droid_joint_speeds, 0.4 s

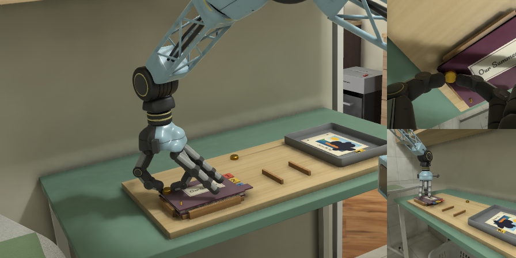R joints -85 52 -38 88 37 54 142, 431 654 56, 0 0 -100, -30 -96 0, 17, tips 0 -23 158, 30 127 155, 0 17 161, -30 126 156. Torso joints 476. Camera -702 654 574, 95 -7 -31, -10 -99 -9

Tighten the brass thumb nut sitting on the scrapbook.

[0.14, -0.08, 0.24, 0.00, -0.24, -0.08, -1.12, 0.87, 0.000, -0.011, 0.003, 0.000, -0.004, 0.006, 0.000, 0.012, 0.005, 0.000, 0.000, 0.000, -0.002]
